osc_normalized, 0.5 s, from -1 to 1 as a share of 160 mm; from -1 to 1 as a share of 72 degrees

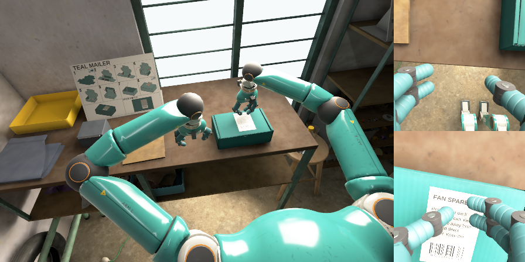R 656 -76 923, 18 -1 -98, 19 -98 5, 15, tips 0 -15 143, 12 16 145, -12 19 145. L 482 179 993, 34 -1 -94, -3 -100 0, 59, tips 0 39 145, 12 -38 146, -12 -38 147. Base. Camera -22 212 1562, 69 -7 -72, -17 -98 -7

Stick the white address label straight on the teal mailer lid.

[-0.433, -0.410, 0.234, 0.018, -0.049, -0.067, 0.05, 0.000, -0.144, 0.013, 0.000, 0.129, 0.006, 0.000, 0.127, 0.011, 0.000, 0.000, 0.000, 0.000, 0.000, 0.000, 0.05, 0.000, 0.000, 0.000, 0.000, 0.000, 0.000, 0.000, 0.000, 0.000, 0.000, 0.000, 0.000]
